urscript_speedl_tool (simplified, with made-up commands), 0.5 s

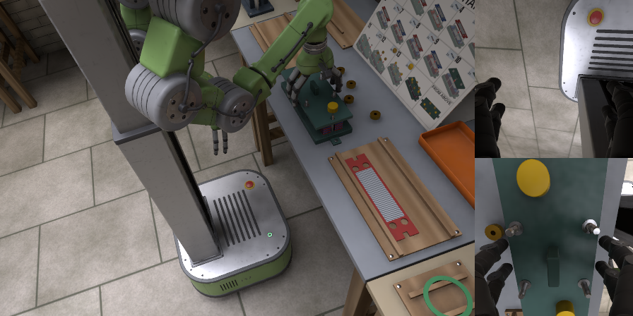R 106 736 781, 0 100 0, -96 0 -29, 113, tips 18 -65 147, 18 64 147, -18 64 147, -18 -65 147. L -251 1076 952, -27 96 5, 28 12 -95, 126, tips 18 74 147, 18 -74 147, -18 -74 147, -18 74 147. Base. Camera 1601, -12 78 61, 99 15 0

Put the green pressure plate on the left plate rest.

right: speedl(in_tool([0.001, 0.000, 0.001, 0.00, 0.01, 0.00]), a=5)
right: rq_move(49)
right: set_thumb([0.000, 0.004, 0.000])
right: set_index([0.000, -0.018, 0.000])
right: set_middle([0.000, -0.016, 0.000])
right: set_ring([0.000, 0.017, -0.002])
left: speedl(in_tool([0.000, 0.000, 0.000, 0.00, 0.00, 0.00]), a=5)
left: rq_move(0)
left: set_thumb([0.000, 0.000, 0.000])
left: set_index([0.000, 0.000, 0.000])
left: set_middle([0.000, 0.000, 0.000])
left: set_ring([0.000, 0.000, 0.000])
set_base([0.000, 0.000, 0.000])
